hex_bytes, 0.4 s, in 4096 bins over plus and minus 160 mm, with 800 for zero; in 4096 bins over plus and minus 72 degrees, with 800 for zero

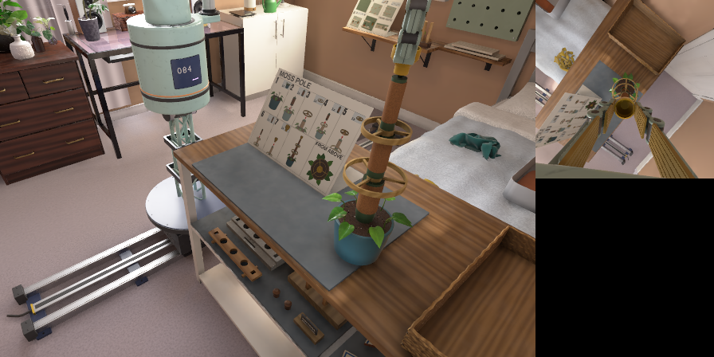R 248 166 621, 0 100 0, -36 0 -93, 47. Camera 698, 1 60 80, 100 -2 0

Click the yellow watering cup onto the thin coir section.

80680084A800800800CC5
